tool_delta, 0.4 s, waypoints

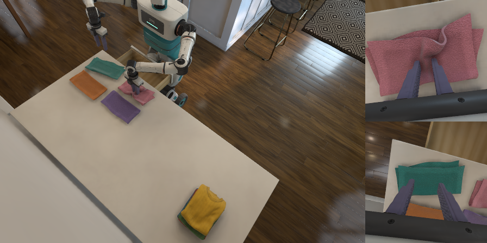R -458 1145 1180, -1 100 0, 84 0 -54, 53. L -218 1307 932, 1 100 0, 78 -1 -63, 25. Base. Camera 2128, 8 88 47, 100 -9 0

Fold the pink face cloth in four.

R500500500 L500500502500500500506
